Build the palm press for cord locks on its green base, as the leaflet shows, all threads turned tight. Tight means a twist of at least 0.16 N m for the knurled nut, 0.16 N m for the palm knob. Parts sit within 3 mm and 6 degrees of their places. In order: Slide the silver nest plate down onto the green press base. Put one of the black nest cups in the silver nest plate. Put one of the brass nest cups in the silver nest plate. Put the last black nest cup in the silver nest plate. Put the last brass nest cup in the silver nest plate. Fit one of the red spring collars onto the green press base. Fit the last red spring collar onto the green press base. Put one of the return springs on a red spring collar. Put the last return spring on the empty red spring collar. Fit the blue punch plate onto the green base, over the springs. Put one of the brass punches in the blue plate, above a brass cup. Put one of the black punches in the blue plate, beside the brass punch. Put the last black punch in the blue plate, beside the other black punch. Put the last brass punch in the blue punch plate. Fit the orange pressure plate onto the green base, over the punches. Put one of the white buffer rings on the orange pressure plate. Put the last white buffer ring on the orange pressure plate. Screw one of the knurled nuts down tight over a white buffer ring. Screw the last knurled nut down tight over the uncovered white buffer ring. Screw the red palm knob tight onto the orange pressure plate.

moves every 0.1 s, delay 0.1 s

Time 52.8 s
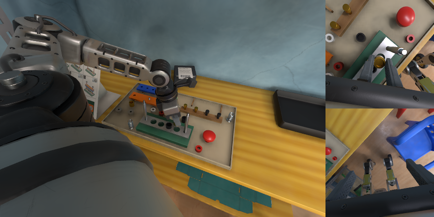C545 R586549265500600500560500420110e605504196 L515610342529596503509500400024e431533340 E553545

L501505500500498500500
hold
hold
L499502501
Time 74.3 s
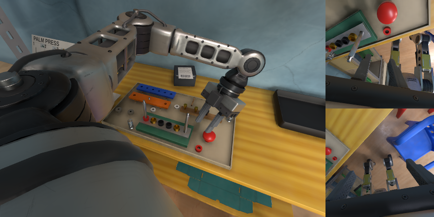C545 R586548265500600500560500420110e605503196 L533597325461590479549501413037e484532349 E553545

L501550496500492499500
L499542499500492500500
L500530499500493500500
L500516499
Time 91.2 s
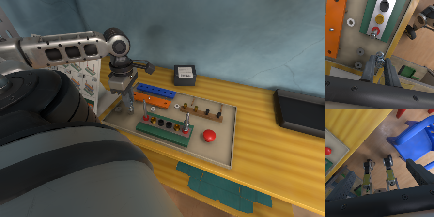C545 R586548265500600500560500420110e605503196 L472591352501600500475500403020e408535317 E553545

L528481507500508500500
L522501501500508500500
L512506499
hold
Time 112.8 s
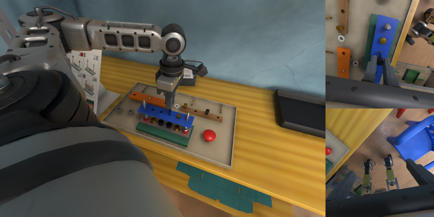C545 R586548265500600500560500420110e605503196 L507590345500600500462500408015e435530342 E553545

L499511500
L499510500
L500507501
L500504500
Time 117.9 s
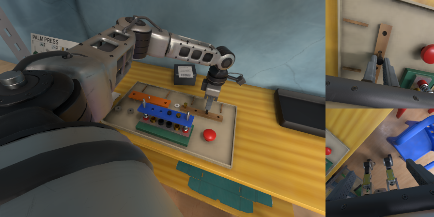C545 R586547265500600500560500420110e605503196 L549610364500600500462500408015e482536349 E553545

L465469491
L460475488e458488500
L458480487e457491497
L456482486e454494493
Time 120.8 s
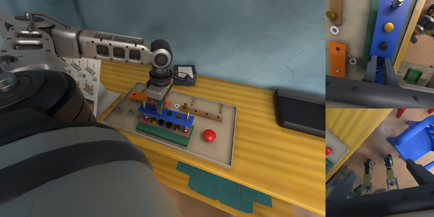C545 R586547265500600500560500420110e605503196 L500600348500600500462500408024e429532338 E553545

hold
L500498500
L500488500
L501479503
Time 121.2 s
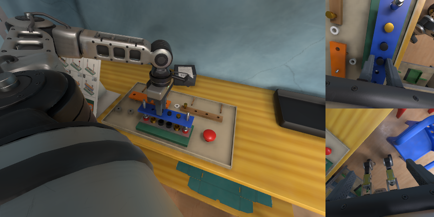C545 R586547265500600500560500420110e605503196 L500600348500600500462499408025e429532338 E553545

L507483515
L515493529500500500503
L524501536
Re500500501 L531505537e536494518
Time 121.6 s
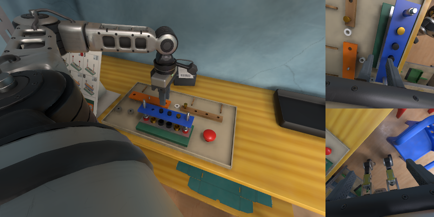C545 R586547265500600500560500420110e605503196 L504594357500600499462499408028e433531340 E553545

L536510533
L537515530
L534525523
L530532517501500499503
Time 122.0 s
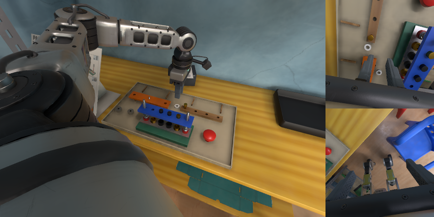C545 R586547265500600500560500420110e605503196 L519599371499600499462499408028e450530348 E553545

L520533509
L510528504
L503516501
hold
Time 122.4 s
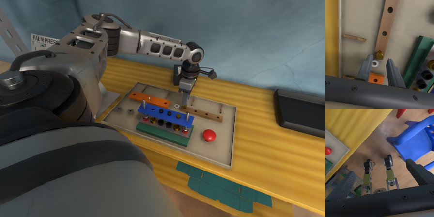C545 R586547265500600500560500420110e605503196 L527612374500600500462500408031e462534350 E553545

L500501500
hold
L500501500
L500507500
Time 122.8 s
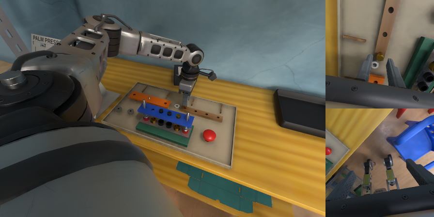C545 R586547265500600500560500420110e605503196 L527613374500600500462500408031e463535350 E553545

L500514500
L500512500
hold
hold
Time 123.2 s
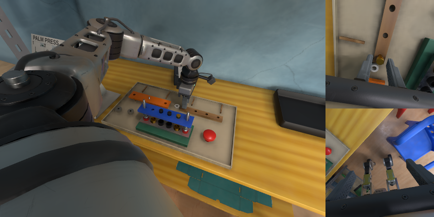C545 R586547265500600500560500420110e605503196 L527617374500600500462500408031e464536350 E553545

L500500500500500500477
hold
L500501500
hold
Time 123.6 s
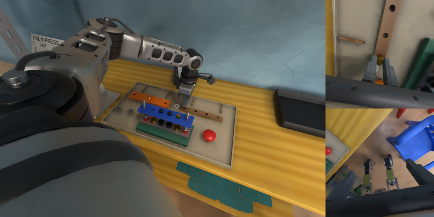C545 R586547265500600500560500420110e605503196 L527617374500600500462500408015e464536350 E553545

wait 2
L500489500e500493501
L499475499
L494462494
L486458489
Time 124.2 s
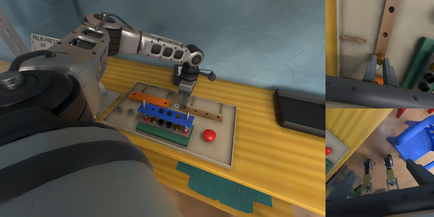C545 R586547265500600500560500420110e605503196 L527612374500600500462500408015e463533350 E553545

L475463483
L466471479
L460479477
L457484476
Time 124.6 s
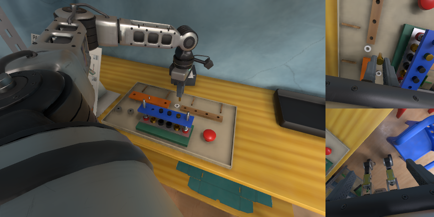C545 R586547265500600500560500420110e605503196 L517596367501600501462501408015e448530347 E553545

L456487475
L458490474
L466495477
L476500482
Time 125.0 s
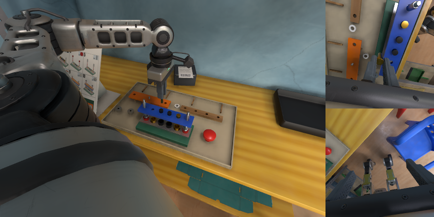C545 R586547265500600500560500420110e605503196 L498589356501600501462501408015e428531337 E553545

L488502490
hold
L500500499
hold
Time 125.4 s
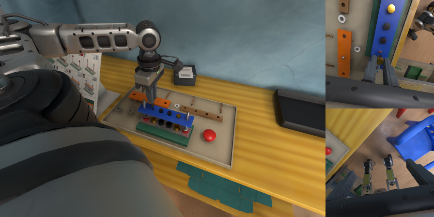C545 R586547265500600500560500420110e605503196 L492590351500600500462500408015e422532333 E553545

L500501500
L500505501
L500509501
L500509501
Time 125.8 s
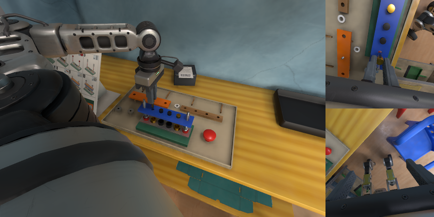C545 R586547265500600500560500420110e605503196 L492590351500600500462500408015e422532333 E553545

L500507500
L500504500
hold
hold
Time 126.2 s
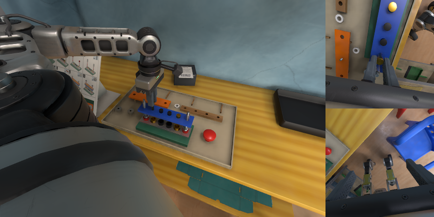C545 R586547265500600500560500420110e605503196 L492594351500600500462500408015e422532333 E553545

hold
L500509500
L500516500
L500515500
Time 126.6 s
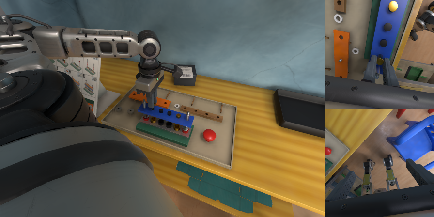C545 R586547265500600500560500420110e605503196 L492596351500600500462500408015e422532333 E553545

L500510500
L500506501
L500503501500500500510
hold
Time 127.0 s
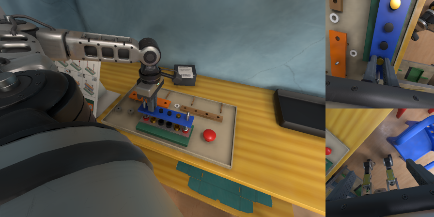C545 R586547265500600500560500420110e605503196 L492600351500600500462500408015e423532334 E553545

hold
hold
L500498500
L500488501
L501478504500500500508
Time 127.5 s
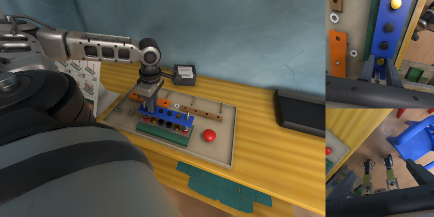C545 R586547265500600500560500420110e605503196 L492600352500600500462500408025e423532334 E553545

L505479518
L509488534500500501514
L510505542
L507519544500500500510
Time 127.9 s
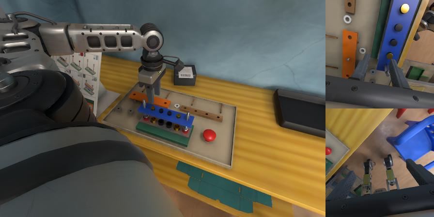C545 R586547265500600500560500420110e605503196 L494592360500600500462500408042e426532336 E553545

L499526543
L490529541500500500510
L481530539e509500505
L476530534501500500500e506500504
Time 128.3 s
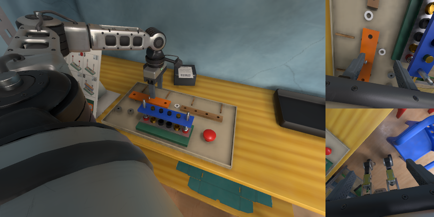C545 R586547265500600500560500420110e605503196 L494602378500600499462499408062e434532341 E553545

L479528524e504502503
L485524514e504503503
L493513507501500500500
L498504502
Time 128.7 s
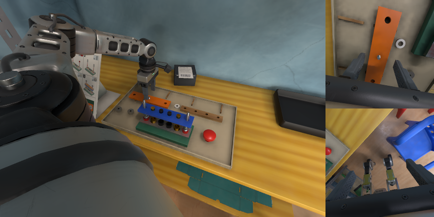C545 R586547265500600500560500420110e605503196 L485614389500600499462499408062e437533343 E553545

hold
hold
hold
hold
L500512499
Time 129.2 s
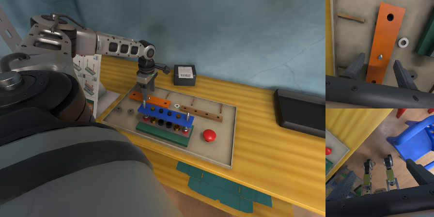C545 R586547265500600500560500420110e605503196 L485615390500600500462500408062e437533343 E553545

L500522499
L500518500
L500507500
hold
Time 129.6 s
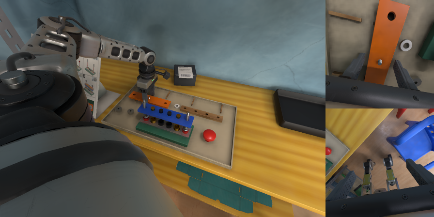C545 R586547265500600500560500420110e605503196 L484622389500600500462500408062e439534344 E553545

hold
L500500500500500500476
hold
hold
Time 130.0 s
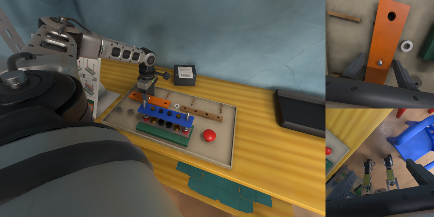C545 R586547265500600500560500420110e605503196 L485622389500600500462500408059e439534344 E553545

hold
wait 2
L502484498
L505468494
L511458485
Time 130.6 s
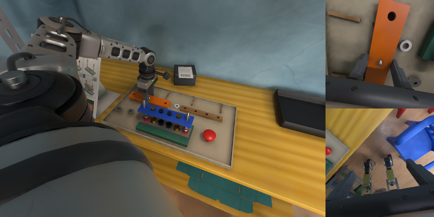C545 R586547265500600500560500420110e605503196 L485620389500600500462500408048e438534343 E553545

L515455476
L518458469
L519463463
L519467459
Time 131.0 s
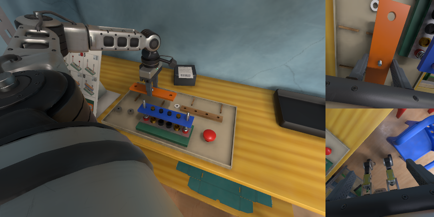C545 R586547265500600500560500420110e605503196 L491601379500600500462500408048e432532340 E553545

L519470456
L519475454
L517481453
L514494457
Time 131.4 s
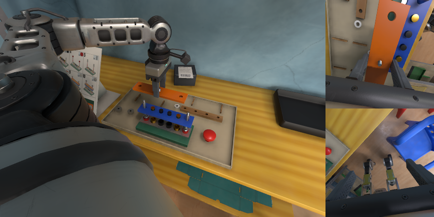C545 R586547265500600500560500420110e605503196 L499588361500600501462501408048e430531339 E553545

L510504466
L505506481
L502502493
L501500499499500499500
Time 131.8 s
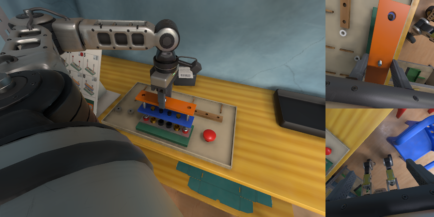C545 R586547265500600500560500420110e605503196 L503588346499600501462500408048e432531340 E553545

hold
hold
L500502500
L499505500
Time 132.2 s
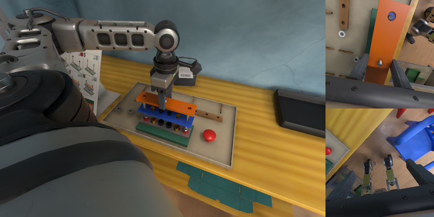C545 R586547265500600500560500420110e605503196 L503588346500600500462500408048e431531340 E553545

L499508500
L500510500
L500510500
L500508500
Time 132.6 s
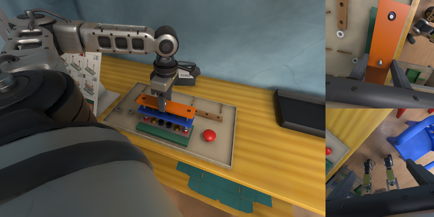C545 R586547265500600500560500420110e605503196 L503592346500600500462500408048e431531340 E553545

hold
L500501500
hold
hold
L500505500
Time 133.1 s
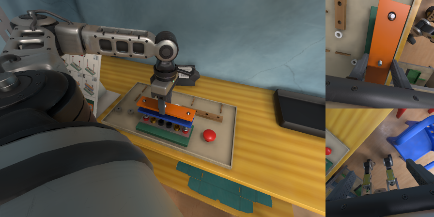C545 R586547265500600500560500420110e605503196 L503594346500600500462500408048e432531340 E553545

L500510500
L500509500
L500504500500500500510
hold
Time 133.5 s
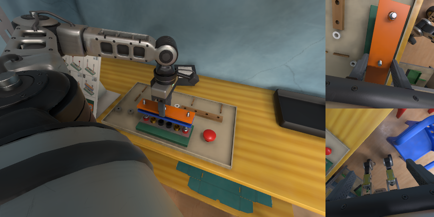C545 R586547265500600500560500420110e605503196 L503598346500600500462500408048e432532340 E553545

hold
hold
L500498500
L501486500
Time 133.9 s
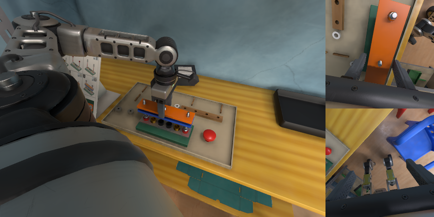C545 R586547265500600500560500420110e605503196 L503598346500600500462500408058e432532340 E553545

L501475504500500500495
L504478519
L509489536500500500495
L513507544
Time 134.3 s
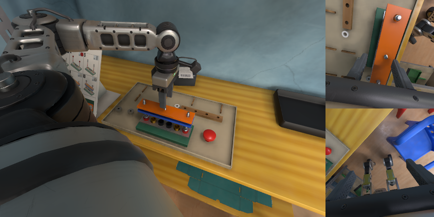C545 R586547265500600500560500420110e605503196 L505589352500600500462500408047e433531340 E553545

L514523545500500501495
L514533542
L515538538501500500495
L517543532
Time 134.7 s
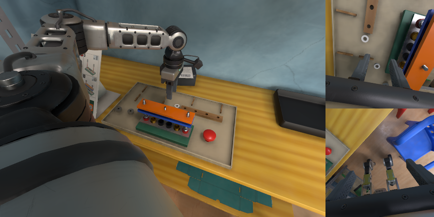C545 R586547265500600500560500420110e605503196 L511600371500600499462499408037e443532345 E553545

L517545524e534510509
L514541514
L509533506
L504520501
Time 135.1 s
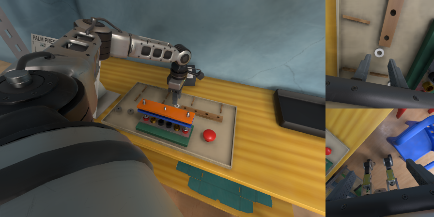C545 R586547265500600500560500420110e605503196 L517617380499600499462499408038e456536349 E553545

hold
hold
L500500499
hold
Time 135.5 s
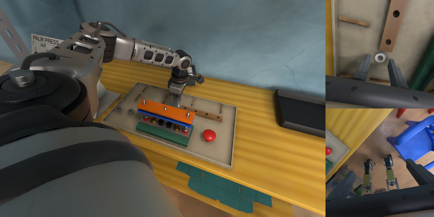C545 R586547265500600500560500420110e605503196 L518620380500600500462500408038e459538349 E553545

hold
L500507500
L500512500
L500510500
L500504500
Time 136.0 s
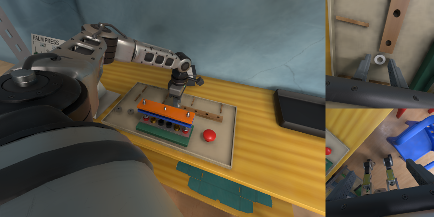C545 R586547265500600500560500420110e605503196 L518623380500600500462500408038e460539349 E553545

hold
hold
L499500500500500500476
hold
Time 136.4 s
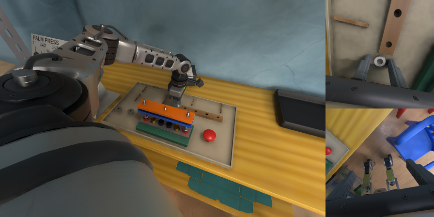C545 R586547265500600500560500420110e605503196 L518624380500600500462500408038e460540349 E553545

L500501500
hold
hold
hold
L500488497
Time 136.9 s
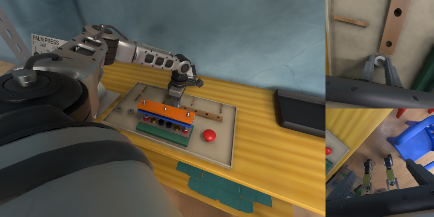C545 R586547265500600500560500420110e605503196 L518624380500600500462500408022e460540349 E553545

L501475492
L501463483
L501456474
L500456467
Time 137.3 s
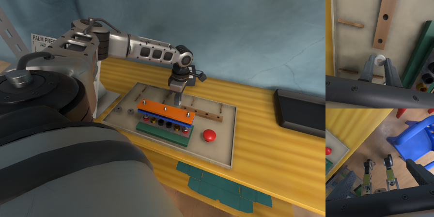C545 R586547265500600500560500420110e605503196 L518612374500600500462500408022e455537349 E553545

L500459463
L500462460
Re500500500 L502465457e492489498
L504471453
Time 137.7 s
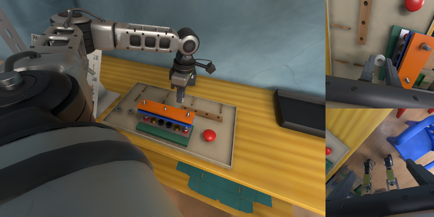C545 R586547265500600500560500420110e605503196 L518594358500600501462501408022e448532347 E553545

L507478453
L510491462
L511502475
L507505488
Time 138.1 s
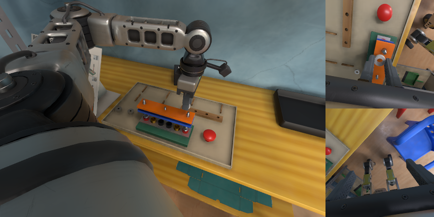C545 R586547265500600500560500420110e605503196 L522587340500600501462500408022e449529348 E553545

L503503496
hold
L500500500
hold
L500503501
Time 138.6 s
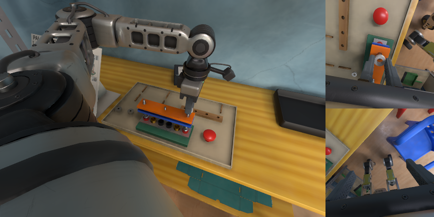C545 R586547265500600500560500420110e605503196 L523588338500600500462500408022e452530348 E553545

L500507501
L500513500
L500516500
L500512500
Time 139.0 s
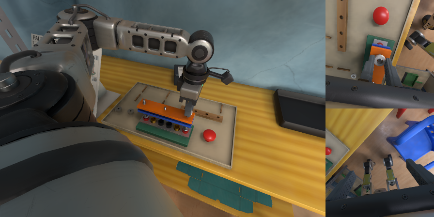C545 R586547265500600500560500420110e605503196 L523592338500600500462500408022e452530348 E553545

hold
hold
hold
L500502500
L500503500500500499511
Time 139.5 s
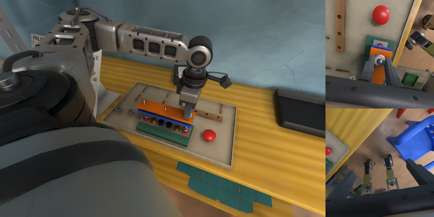C545 R586547265500600500560500420110e605503196 L523594338500600500462500408022e452531348 E553545

L500503500
L500501500500500500500
hold
L500498500
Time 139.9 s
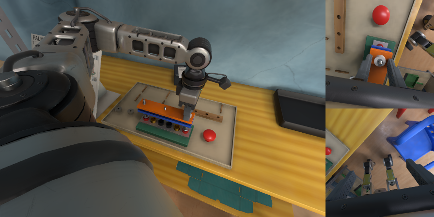C545 R586547265500600500560500420110e605503196 L523595338500600500462500408033e452532348 E553545

L500490500
L498482503500499500500
L489481513500493500500
L480485524500486500500
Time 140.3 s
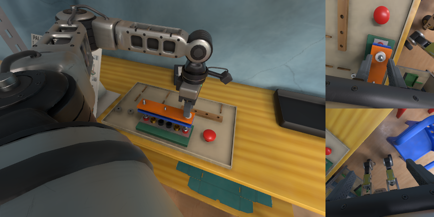C545 R586547265500600500560500420110e605503196 L522590339500600500463500407033e451531348 E553545

L474494529500483500500
L472501531500483500500
L471506531500483500500
L472510531500483501503
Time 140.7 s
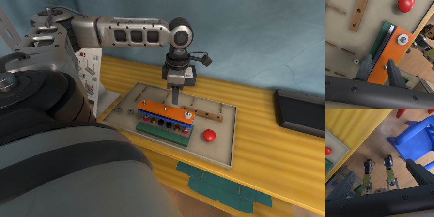C545 R586547265500600500560500420110e605503196 L511588352501600500488500401033e440531344 E553545

L472512530500483501500
L473514529500483500500
L474518528500483500500
L476522527500483500504
